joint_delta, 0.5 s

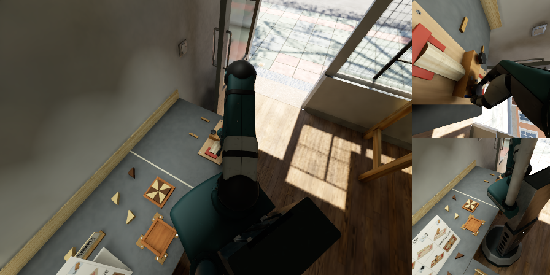R joints 35 63 128 -58 -45, 407 -257 81, -1 -51 -86, 100 -1 0, 16, tips 15 24 124, 15 66 125, 7 43 67. Torso joints 820. Base. Head -31 58. Camera -1 137 958, 46 -28 -84, -52 -86 0

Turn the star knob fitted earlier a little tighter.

R516470484599654485t504530490i505473490m500500496 B500500500
